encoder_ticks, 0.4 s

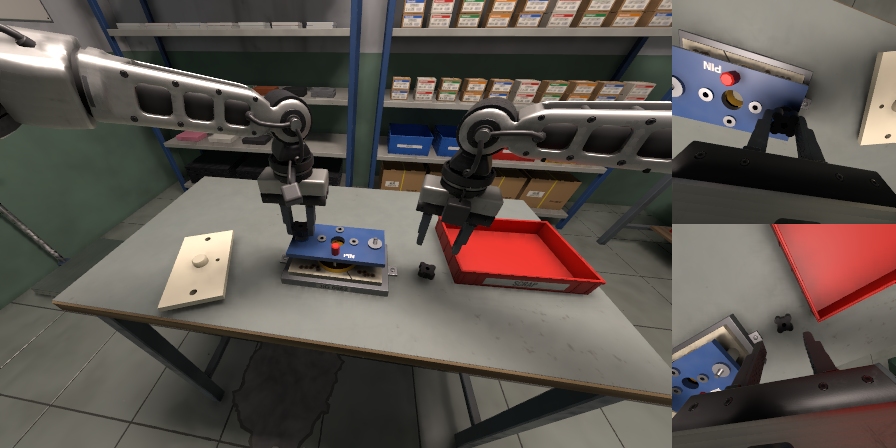R joints 108 45 -106 106 -78 84 -100, 431 -184 101, 0 0 -100, -37 -93 0, 52. L joints 115 22 -116 91 -67 75 57, 462 81 104, 0 0 -100, 7 100 0, 31. Torso joints 368. Base. Head 1 40. Camera 125 2 400, 76 2 -64, 2 -100 0
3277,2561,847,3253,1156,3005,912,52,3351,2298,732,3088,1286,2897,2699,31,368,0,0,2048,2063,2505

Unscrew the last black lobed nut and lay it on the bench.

3277,2562,848,3253,1157,3005,911,52,3397,2276,671,3088,1339,2858,3235,1,367,0,0,2048,2063,2505
